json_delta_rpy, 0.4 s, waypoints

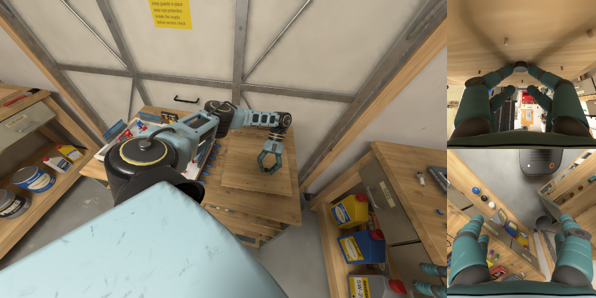R 357 -202 289, 0 0 -100, 0 100 0, 112, tips 19 -66 131, 19 66 131, -19 66 131, -19 -66 131. L 466 233 36, -52 -38 -77, 59 -81 0, 22, tips 18 17 131, 19 -20 131, -19 -18 131, -19 17 131. Base. Head 53 50. Camera 98 62 603, 38 52 -77, 80 -60 0

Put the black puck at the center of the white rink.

{"right": {"position": {"x": 0.3, "y": 0.0, "z": 0.0}}, "left": {"position": {"x": 0.2, "y": 0.1, "z": -1.2}, "rotation": {"roll": 0.1, "pitch": -0.1, "yaw": 0.1}, "grip": 0.03, "thumb": {"thumb_x": 0.0, "thumb_y": -3.9, "thumb_z": -1.0}, "index": {"index_x": 0.0, "index_y": 6.3, "index_z": -1.0}, "middle": {"middle_x": 0.0, "middle_y": 4.7, "middle_z": -0.9}, "ring": {"ring_x": 0.0, "ring_y": -5.5, "ring_z": -1.0}}, "base": {"forward": 0.1, "left": -0.1, "turn_left": 0.0}, "head": {"pan": -0.2, "tilt": 0.0}}
